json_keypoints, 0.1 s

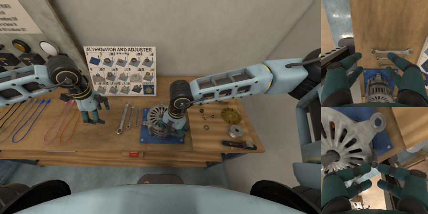R 328 -48 111, -7 4 -100, -54 -84 0, 10, tips 19 -13 109, 19 13 109, -19 13 109, -19 -13 109. L 379 260 164, 1 0 -100, 100 0 1, 55, tips 19 35 132, 19 -36 131, -19 -35 131, -19 35 131. Base. Head 0 54. Camera 126 1 576, 58 0 -81, 0 -100 0
{"right": {"points": [336.4, -53.2, 230.8, 336.2, -35.1, 111.2, 319.8, -60.5, 111.2], "thumb": [18.6, -13.3, 108.6], "index": [18.6, 13.1, 109.0], "middle": [-18.6, 13.1, 108.6], "ring": [-18.6, -13.1, 108.8]}, "left": {"points": [378.5, 260.0, 283.7, 416.6, 259.7, 163.9, 341.7, 260.0, 163.5], "thumb": [18.7, 35.5, 131.5], "index": [18.6, -35.6, 131.3], "middle": [-18.6, -35.2, 131.1], "ring": [-18.6, 34.6, 131.1]}, "base": [0.0, 0.0, 0.000], "head": [0.001, 0.950]}

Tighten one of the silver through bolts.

{"right": {"points": [334.4, -58.5, 230.9, 323.4, -44.1, 111.3, 324.3, -74.2, 111.4], "thumb": [18.6, -13.1, 108.5], "index": [18.6, 13.6, 108.5], "middle": [-18.6, 12.8, 108.4], "ring": [-18.6, -12.8, 108.6]}, "left": {"points": [378.4, 260.0, 283.6, 416.3, 259.9, 163.8, 341.7, 260.2, 163.4], "thumb": [18.7, 36.1, 131.4], "index": [18.6, -35.5, 131.4], "middle": [-18.6, -35.1, 131.3], "ring": [-18.6, 34.3, 131.2]}, "base": [-0.1, 0.2, 0.000], "head": [0.000, 0.950]}
